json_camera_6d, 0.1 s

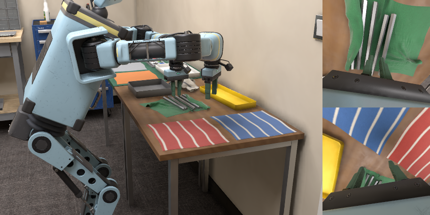R 218 -59 1636, 1 94 34, -47 30 -83, 69. L 74 -69 1826, 2 94 33, -92 15 -37, 18. Base. Camera 1381, -1 -94 -34
{"right": {"position": [0.218, -0.059, 1.636], "rotation": [0.884, 0.148, -0.443, -0.467, 0.303, -0.831], "gripper": 0.069}, "left": {"position": [0.074, -0.069, 1.826], "rotation": [0.395, 0.300, -0.868, -0.918, 0.148, -0.367], "gripper": 0.018}, "base": [0.000, 0.000, 0.000]}

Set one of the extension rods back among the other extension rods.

{"right": {"position": [0.218, -0.059, 1.636], "rotation": [0.884, 0.148, -0.443, -0.467, 0.303, -0.831], "gripper": 0.069}, "left": {"position": [0.075, -0.057, 1.828], "rotation": [0.393, 0.300, -0.869, -0.919, 0.148, -0.365], "gripper": 0.018}, "base": [0.000, 0.000, 0.000]}
